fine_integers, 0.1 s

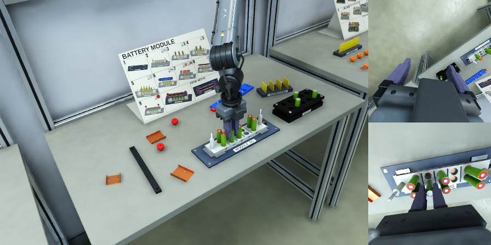R 372 -473 69, -1 2 -100, -79 62 1, 19. L 318 -39 348, 0 0 -100, 0 -100 0, 94. Base. Camera 1215 -317 747, -75 -30 -59, -31 95 -8
37207,-47315,6886,-13752,28235,268,1943,31849,-3941,34820,-31414,-11,3,9400,0,0,0

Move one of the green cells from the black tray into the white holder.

37169,-47277,6802,-13762,28227,257,3181,31845,-3931,34832,-31413,-11,4,9400,5,-4,0
